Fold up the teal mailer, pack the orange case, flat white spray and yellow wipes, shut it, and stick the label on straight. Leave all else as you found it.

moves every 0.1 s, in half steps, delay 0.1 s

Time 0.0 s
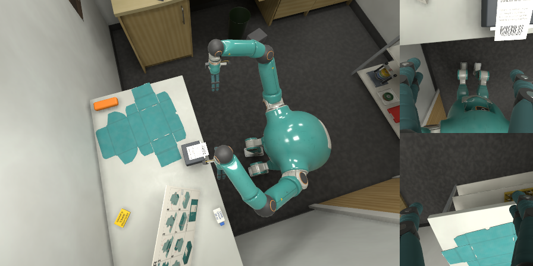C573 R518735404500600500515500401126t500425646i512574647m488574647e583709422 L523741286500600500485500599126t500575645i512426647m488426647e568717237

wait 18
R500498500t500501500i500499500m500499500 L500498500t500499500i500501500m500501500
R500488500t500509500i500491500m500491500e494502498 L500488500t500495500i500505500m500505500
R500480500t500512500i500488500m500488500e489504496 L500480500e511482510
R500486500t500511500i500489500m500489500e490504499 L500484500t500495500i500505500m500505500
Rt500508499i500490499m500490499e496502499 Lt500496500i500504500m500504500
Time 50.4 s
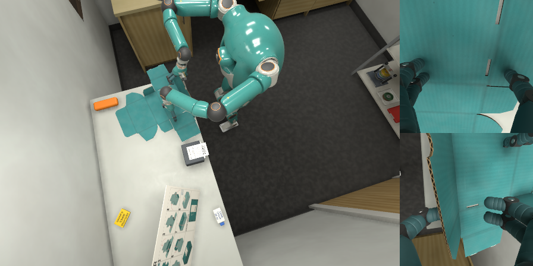C573 R459771420469594484417465457048t500465630i512531631m488531631e455706500 L453784374495600497546500411114t500566645i512433646m488436647e519707340

R441500469494502511500t500506498 Li500501501
R446508471493502515500t500506498 Li500502501
R455518476494500513500
R463520483494498511500t500504499 Lt500492501i500503501
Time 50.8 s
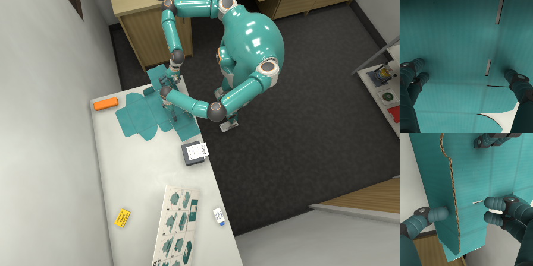C573 R446770414462590481419457459045t500469628i512531631m488531631e455708497 L453784374495600498546500411114t500566646i512433646m488436647e519707340

R474520489
R484514492499500504500t500502500e499502496 Li500504501
Rt500501501 Li500505502
hold
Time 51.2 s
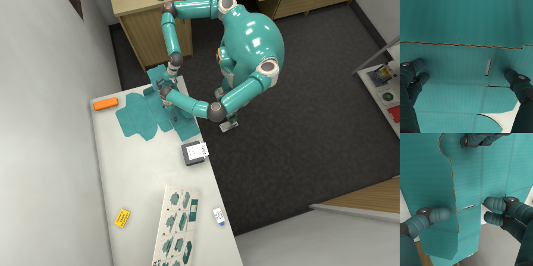C573 R443773412459589479421454460043t500470627i512531631m488531631e455709496 L453784374495600498546500411114t500566645i512433646m488436647e519708340

Rt500500503 Li500506502
R491508497 Lt500491503i500507502
Rt500500503
Rt500500503 Li500508503
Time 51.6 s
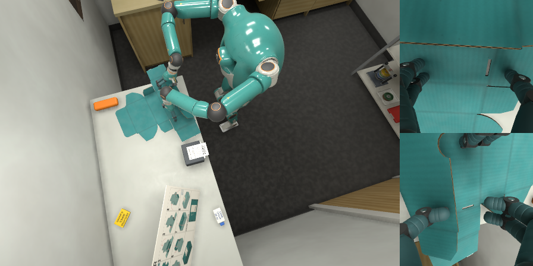C573 R442772412458588479421453460044t500469628i512531631m488531631e455708496 L453784374495600498546500411115t500566645i512433646m488436647e519708340

hold
Rt500499504 Li500508503
Lt500490502i500509502
hold
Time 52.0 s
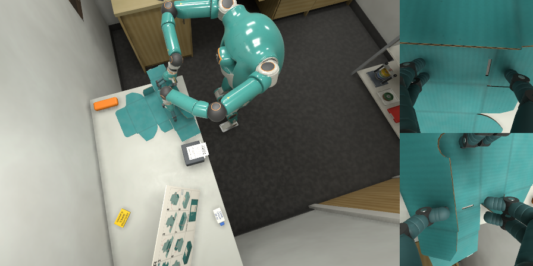C573 R442772412458588479421453460044t500469629i512531631m488531631e455708496 L453784374495600498546501411114t500566645i512433646m488436647e519708340

Rt500498504 L501532498i500510502
Lt500489502
Li500511503
Rt500498503
Rt500497503 Li500512503
Lt500488503
hold
Li500513503
Lt500487502
Li500514503
hold
Li500515504
Lt500486503
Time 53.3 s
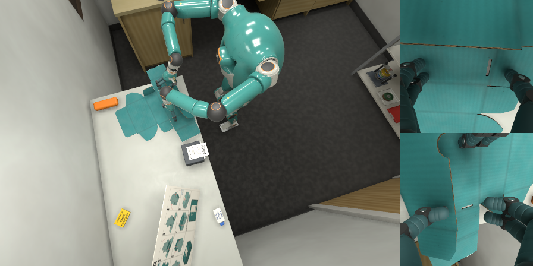C573 R442772412458588479421453460045t500468629i512531631m488531631e455708496 L453784374495600498546501411115t500566645i512434646m488436647e519708340

Li500516504
hold
Li500517503
Lt500485503
Li500517503
Li500518503
Lt500484503
hold
Li500519503
Lt500483503
hold
hold
Lt500482503i500520503
hold
hold
Lt500482503i500521503
hold
Lt500482503
Rt500498502 Lt500481503i500522503
hold
hold
hold
Rt500499503
Li500522504
hold
Rt500499503
Li500523503
hold
hold
hold
Rt500499503
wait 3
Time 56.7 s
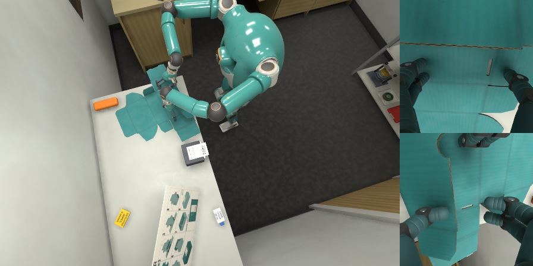C573 R442772412458588479421453460045t500469629i512531631m488531631e455708496 L452784374494600498546501411111t500564646i512436647m488436647e519708340

Lt500483502
hold
hold
Lt500484502
hold
Lt500485502
hold
hold
Lt500486502
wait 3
L501532496499502497500t500486503
Lt500487503i500521503
hold
hold
L504534495t500488502
hold
Li500520503
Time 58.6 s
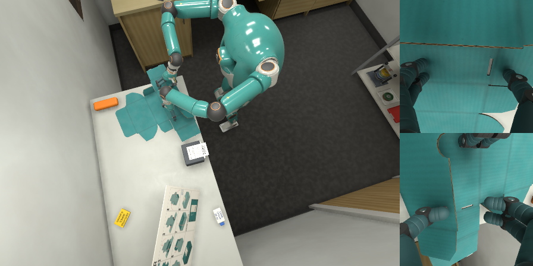C573 R442772412458588479421453460045t500469629i512531631m488531631e455708496 L452783375495600498546501411110t500564646i512437647m488436647e519708341

Lt500489502
hold
Lt500489501
Lt500490501i500519503
hold
Lt500491502
hold
Lt500491502
Lt500491502i500518504
Lt500492502
hold
Li500517503
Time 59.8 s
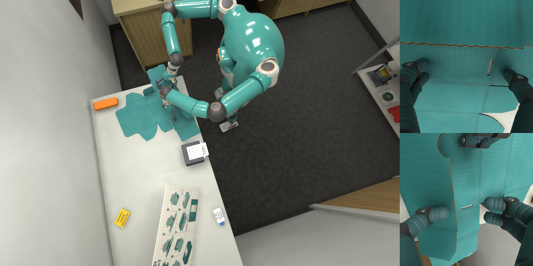C573 R442772412458588479421453460045t500469629i512531631m488531631e455708496 L452783375494600499545501411111t500564646i512438647m488436647e519708340

Lt500492502
hold
Lt500493502i500516502
Li500515502
hold
Rt500498502 Lt500493502
Li500514502
hold
Lt500494502i500513502
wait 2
Rt500499503 Li500512503
Lt500495501
Li500511503
hold
Lt500496501i500511502
hold
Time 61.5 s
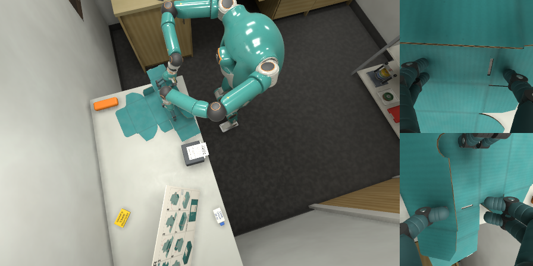C573 R442772412458588479421453460045t500469629i512531631m488531631e455708496 L452783375494600498546501411111t500565646i512438647m488436647e519708340

Li500510502
Lt500497501
hold
Li500509502
hold
Rt500499503
Lt500498501i500508502
hold
Lt500498500
Rt500499502 Li500507502
hold
Lt500499501
Lt500499501i500506502
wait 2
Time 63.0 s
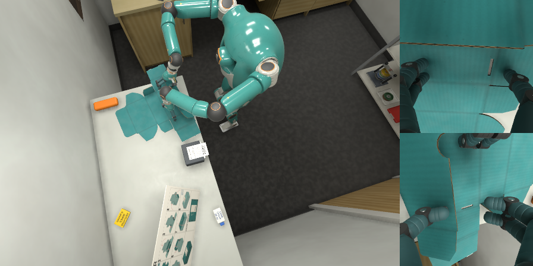C573 R442772412458588479421453460045t500469629i512531631m488531631e455708496 L452783375494600498545501411111t500565646i512437647m488436647e519708340

Li500505502
hold
hold
Lt500500501
Li500504502
hold
hold
Lt500501500i500503501
hold
hold
Li500502501
hold
Lt500502500
Rt500500503 Lt500502499i500501500
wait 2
R492510497 Li500500501
Rt500499502
hold
Rt500499502 Li500500501
Lt500503500
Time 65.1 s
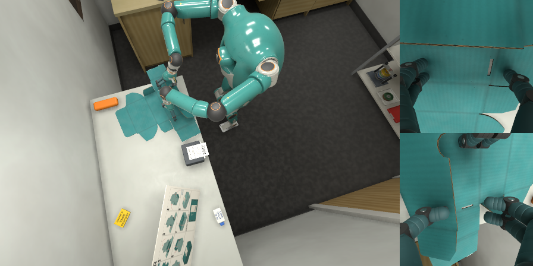C573 R442772412458588479421453460045t500468629i512531631m488531631e455708496 L452784375494600498545501411111t500565645i512437647m488436647e519708340

hold
Li500499501
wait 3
Li500498501
hold
Li500498500
Li500498500
Lt500503500
hold
Li500497500
Rt500499502
hold
hold
Lt500504499i500497499
hold
Li500496499
hold
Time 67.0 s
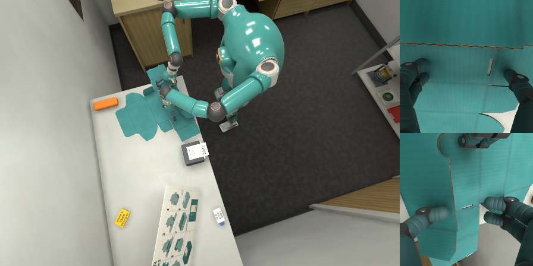C573 R442772412458588479421453460045t500468629i512531631m488531631e455708496 L452784375495600498545501411113t500566645i512436646m488436647e519708340

L504532495
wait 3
R511500506502502494500 Lt500502500
R527490515506502489500
R536490518506500487500 Li500496501
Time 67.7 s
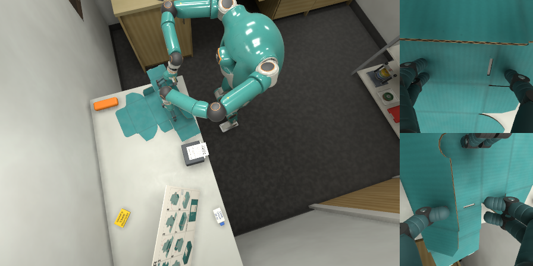C573 R445771414462590481419457459045t500468631i512531631m488531631e455707497 L452784375495600498545501411113t500566645i512436646m488436647e519708340

R540492520506500487500
R542498520507500485500
R538504519507500485500
R533514522508496488500e500496506 Lt500501500
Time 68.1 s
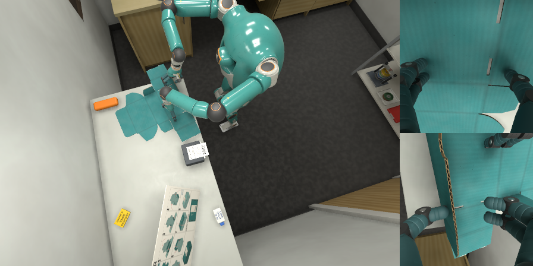C573 R455770418471594485416467457046t500468631i512531631m488531631e455706499 L452784374495600499545501411113t500566645i512436647m488436647e519708340

R526520523508492490500t500500499
R505524529507482492500 Li500496499
R486528535508470494500
R478530539509466497500t500500499
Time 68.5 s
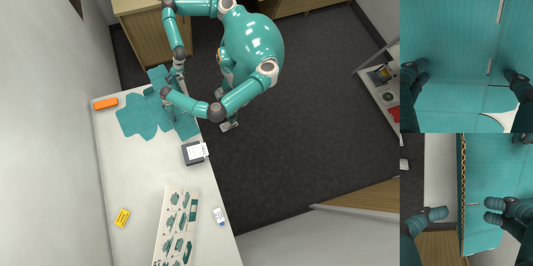C573 R457774425478597487421474444046t500468630i512531631m488531631e455707505 L452784374495600499545501411113t500566645i512436647m488436647e519708340

R479530537509466497500
R478530535508466496500
R473528535505470497500
R470528534503482499500 Lt500500501
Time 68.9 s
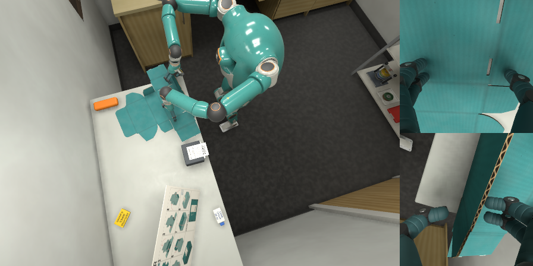C573 R453780433482598487437479425046t500468630i512531631m488531631e456708513 L452784374495600498545501411113t500566645i512436647m488436647e519708340

R470526528
R480516514
hold
R496502499
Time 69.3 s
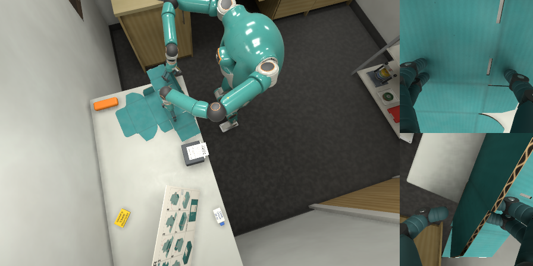C573 R449783437483598487439479424046t500468630i512531631m488531631e457709517 L452784374495600498545501411113t500566646i512436647m488436647e519708340

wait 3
R499504497
Li500497500
R499504497
Lt500500499
hold
hold
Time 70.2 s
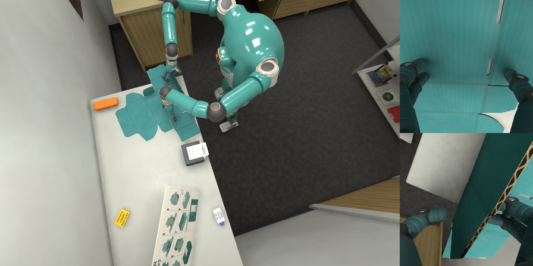C573 R449784437483598487439479424046t500468630i512531631m488531631e457709517 L452784374495600498545501411113t500566646i512436647m488436647e519708340

R482504492503490499500
R467504485505478497500 Lt500499501i500498500
R467504478506470496500
R474504477506466496500
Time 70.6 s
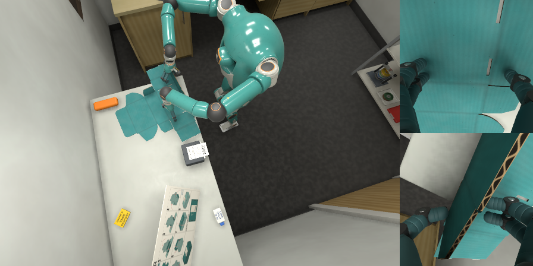C573 R445784435485598488448481417046t500468630i512531631m488531631e456709514 L452784374495600499545501411113t500566645i512435646m488436647e519708340

R479504474506464496500e494496473
R482504473504464495500 Lt500499501
R487504470504462495500t500501500
R491504470504462495500 Li500499500
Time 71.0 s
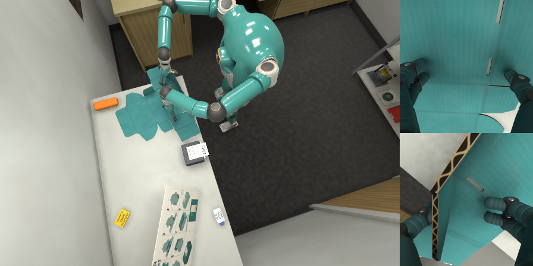C573 R441784430492599488472486405046t500467630i512531631m488531631e455710507 L452784374495600498545501411113t500566645i512435646m488436647e519708340

R494504466504464495500 Lt500499501
R497504465504464495500
R503502465502462494500 Lt500498501
R510502465500464494500t500502500
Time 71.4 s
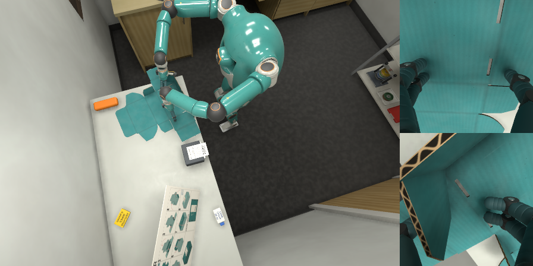C573 R441784423499599489499489401046t500467630i512531631m488531631e455711499 L452784374495600498545501411113t500566645i512436646m488436647e519708340

R515502461501466490500
R523502457504470487500 Lt500498501i500499501
R531502458505476485500t500501499
R538502462503480484500e508506452
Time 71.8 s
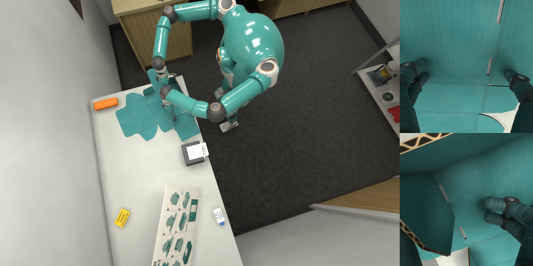C573 R446784415509599492523490403046t500468630i512531631m488531631e456714489 L452784374495600498545501411113t500566645i512435646m488436647e519708340

R543504472503484484500e506504464
R544502481503490486500 Lt500498501
R539504490502494488500
R529502495501496492500
